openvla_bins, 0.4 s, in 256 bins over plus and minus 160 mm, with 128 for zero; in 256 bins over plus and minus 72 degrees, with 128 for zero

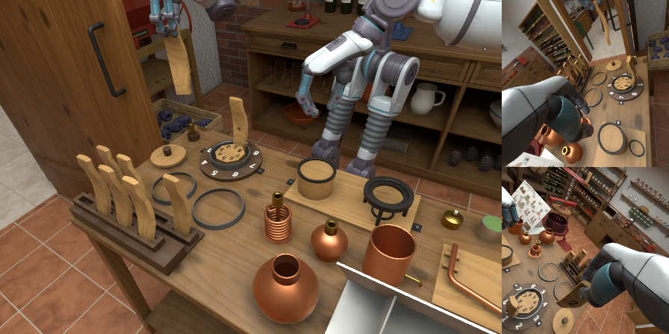R -201 -358 811, 4 80 60, -15 60 -79, 10, tips 21 44 152, 30 73 154, 6 76 154. L 167 -147 739, 6 77 64, 99 -14 7, 25, tips 21 -36 153, 30 -81 155, 6 -80 155. Base. Camera 654, -6 -77 -64

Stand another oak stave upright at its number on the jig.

163 155 186 129 117 118 0 128 128 128 128 128 128 128 128 128 128 128 128 128 128 128 53 128 128 128 128 128 128 128 128 128 128 128 128
